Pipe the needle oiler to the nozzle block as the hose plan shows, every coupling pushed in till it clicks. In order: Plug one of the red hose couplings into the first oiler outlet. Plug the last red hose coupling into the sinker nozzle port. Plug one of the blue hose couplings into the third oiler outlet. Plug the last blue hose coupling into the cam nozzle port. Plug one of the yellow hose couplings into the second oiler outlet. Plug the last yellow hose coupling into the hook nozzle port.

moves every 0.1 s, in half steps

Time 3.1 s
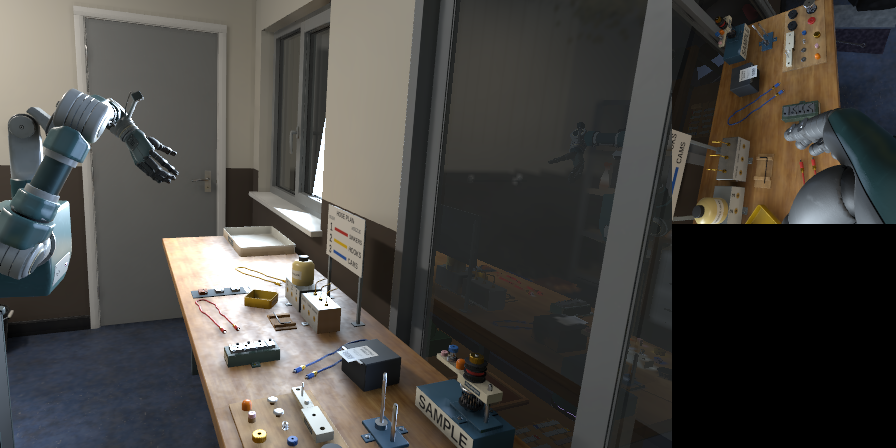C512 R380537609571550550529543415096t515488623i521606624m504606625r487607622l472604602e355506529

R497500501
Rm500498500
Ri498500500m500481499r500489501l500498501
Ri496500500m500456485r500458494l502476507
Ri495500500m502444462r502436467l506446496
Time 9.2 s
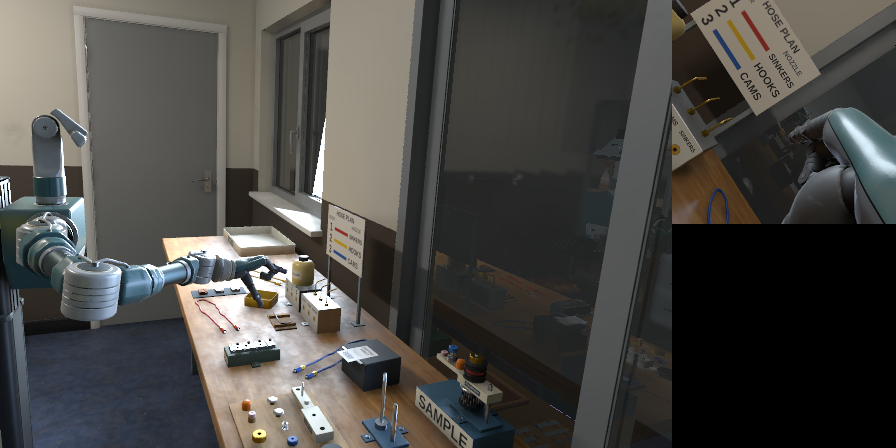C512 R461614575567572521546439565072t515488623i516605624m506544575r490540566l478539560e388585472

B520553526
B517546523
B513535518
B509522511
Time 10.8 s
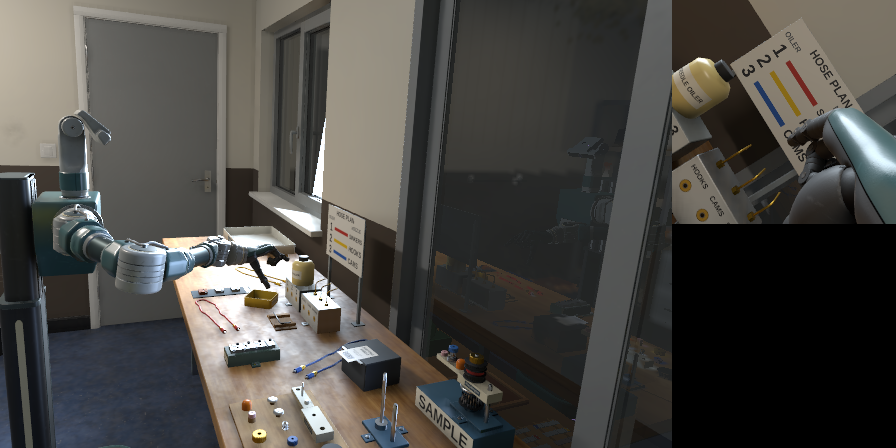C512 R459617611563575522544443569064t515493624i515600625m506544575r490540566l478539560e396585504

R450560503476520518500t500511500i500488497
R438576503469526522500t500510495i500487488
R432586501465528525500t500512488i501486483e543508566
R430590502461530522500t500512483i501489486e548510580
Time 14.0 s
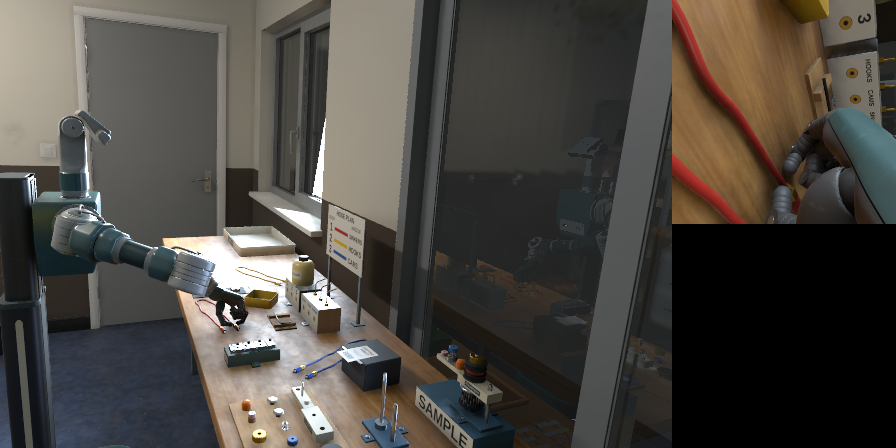C512 R428664609531583453584500555002t517535606i518560607m506544574r490540566l478539560e413599541

Ri500496500
Ri500496501
Ri500496501
Rt500501500i500496501
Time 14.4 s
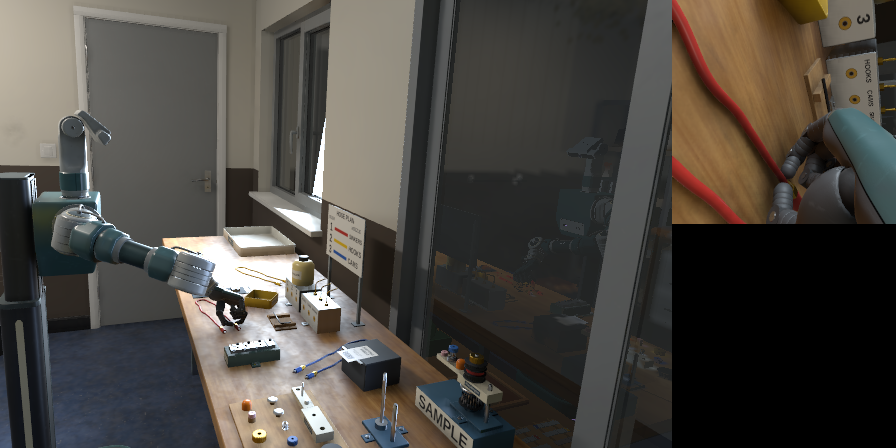C512 R428664610531583454584499555000t517537607i518557608m506544574r490540566l478539560e413599541

Rt500502500i500495500
Rt500503500
Rt500500499i500499499
Rt501503498i501497498m500500499r500500499l500500499
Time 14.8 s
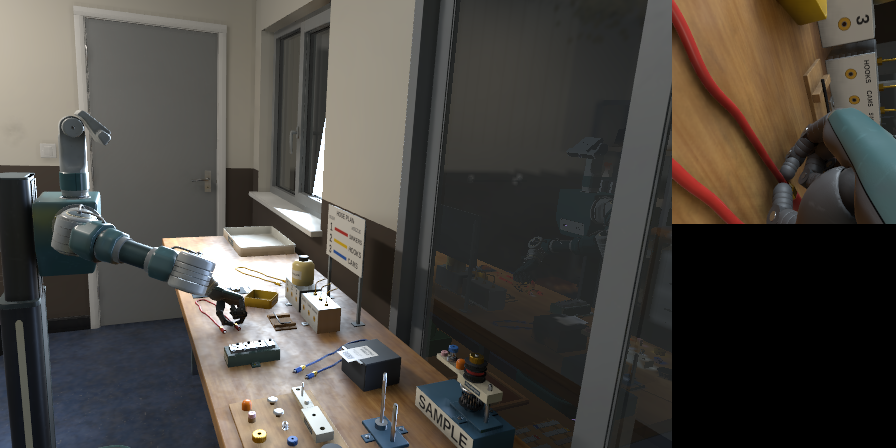C512 R428664610531583454584499555000t517537607i518556609m506544574r490540566l478539560e413599541

Rt501505497i501494497m500500497r500500497l501500497
R496500499t501507497i501492497
R496494499m500500497r500500497
R497488501t501507496m500500497r500500497l501500497
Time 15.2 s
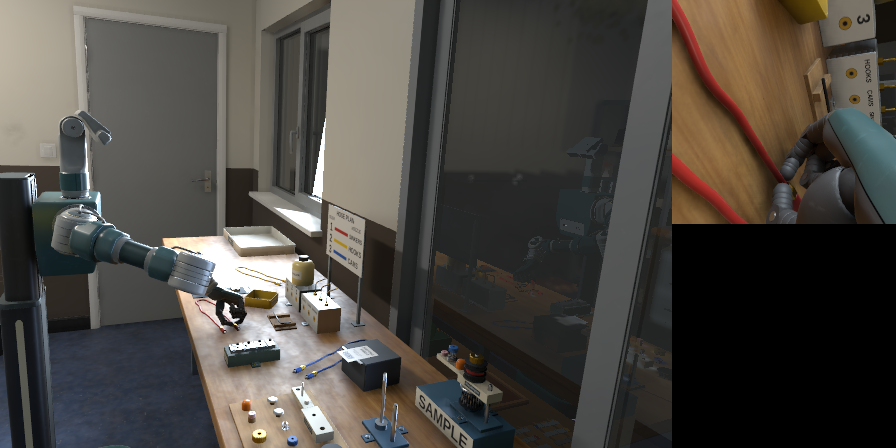C512 R428664609531583453584500555000t517537607i519555609m506544571r490540563l479539557e413599541

R497480501t501507496i501494496m500500497
R497480501t501505497i501496497m500500497r500500497
R497488501t501504498i501496498m500500497r500501497l500501498
Rr500501498
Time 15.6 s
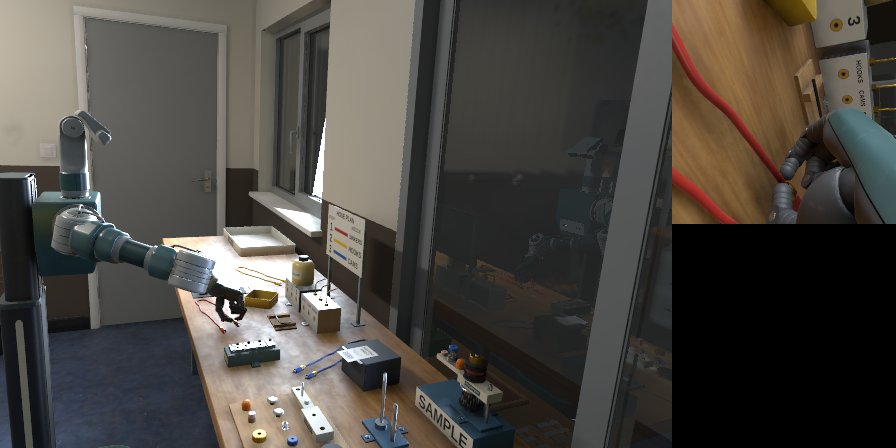C512 R428661609531583453584500555000t518537607i519555608m506544567r490540560l479540555e413598540

R499498502t500504498
Rr500502500
R499496502t500505497
R501482503495498497500t501507496i501493496r499501499e503486509
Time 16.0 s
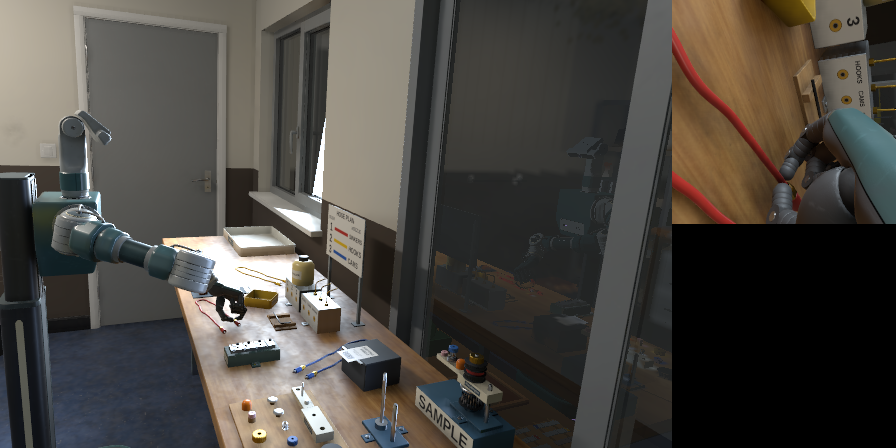C512 R428660609531583453584500555000t517537607i519555609m506544566r490542559l479540554e413598540

R503462507488496492500t501508496m500501498r499501498l500501499e508472520
R514446519480488487500l500501498
R528438530473478482500m500501498r500501498
R535434545473468480500m500500498r500501498
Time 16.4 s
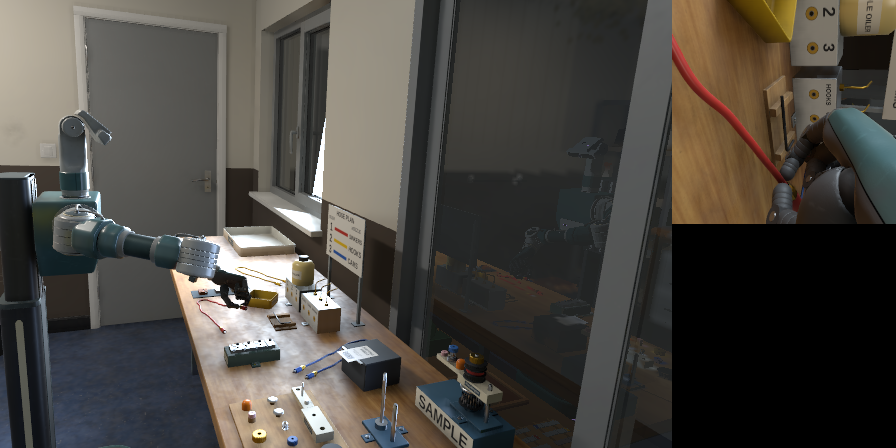C512 R433648614546570445576501565000t517537607i519555608m506545564r490543557l478541552e415591547

R537434556474458481500
R532436564479452481500t501509495i502492495m500500499e506446520
R525442567482448483500t501510494i502491494e501446513
R520452571487446487500t501512494i502490494l500501499
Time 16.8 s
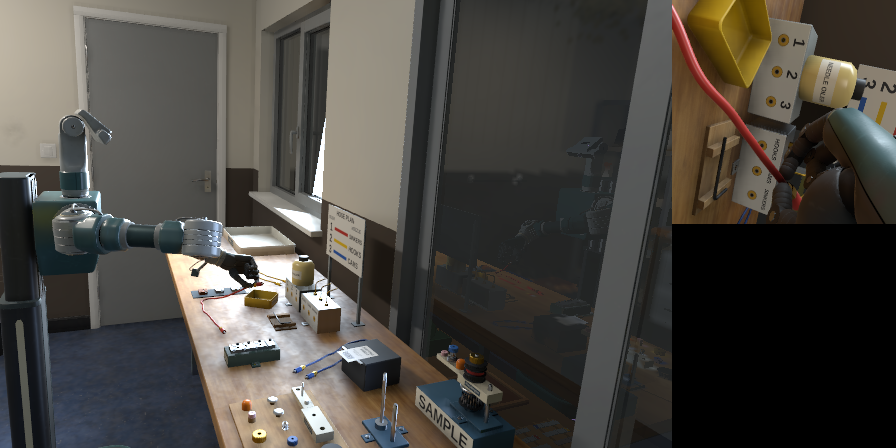C512 R441634628572555457549504587000t518537607i519555608m506545563r490543556l478541551e416579552

R515464575492444490500t502513493i502488493
R512476577496444492500t501514492i502487492
R508488579495444497500t502516490i503486490e499482494
R505502580496444502500e498486499
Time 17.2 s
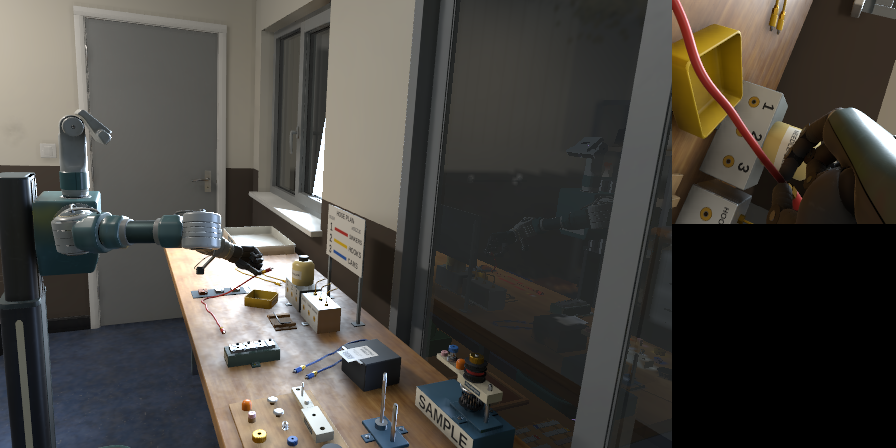C512 R444630646586549487510508599000t517537607i519555609m506545563r490543556l478542551e416574552

R502516580499444509500e499494502
R503538576501448517500
R509550570505452522500
R515554558508460527500
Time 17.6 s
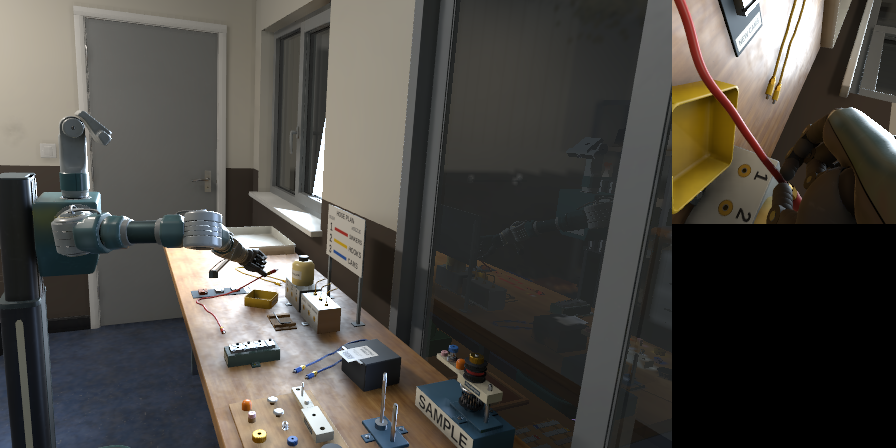C512 R446638663578559519473506596000t517537607i519555609m506545563r490543556l478542551e416575554

R518550545511470527500
R516536530510482521500
R511524517509490515500
R503510507t502514492i503487492
